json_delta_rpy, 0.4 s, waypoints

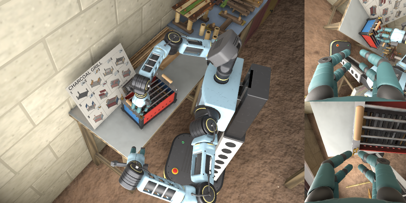R 388 146 999, 0 0 -100, -40 -92 0, 13, tips 19 -15 131, 19 14 131, -19 15 131, -19 -14 131. L 302 433 1100, 13 -63 -77, 14 -75 64, 20, tips 19 18 131, 19 -18 131, -19 -18 131, -19 18 131. Base. Camera 142 840 2157, 15 -54 -83, -95 -31 3

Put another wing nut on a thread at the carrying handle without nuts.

{"right": {"position": {"x": 0.1, "y": 0.3, "z": -0.2}, "rotation": {"roll": 0.0, "pitch": 0.1, "yaw": 0.2}, "thumb": {"thumb_x": 0.0, "thumb_y": 0.2, "thumb_z": -0.1}, "index": {"index_x": 0.0, "index_y": 0.1, "index_z": 0.0}, "middle": {"middle_x": 0.0, "middle_y": -0.1, "middle_z": -0.1}, "ring": {"ring_x": 0.0, "ring_y": 0.1, "ring_z": 0.1}}, "left": {"position": {"x": 0.4, "y": 0.2, "z": -0.2}, "index": {"index_x": 0.0, "index_y": -0.1, "index_z": -0.3}, "middle": {"middle_x": 0.0, "middle_y": -0.3, "middle_z": 0.1}, "ring": {"ring_x": 0.0, "ring_y": 0.3, "ring_z": 0.1}}, "base": {"forward": -2.1, "left": 0.1, "turn_left": -0.6}}
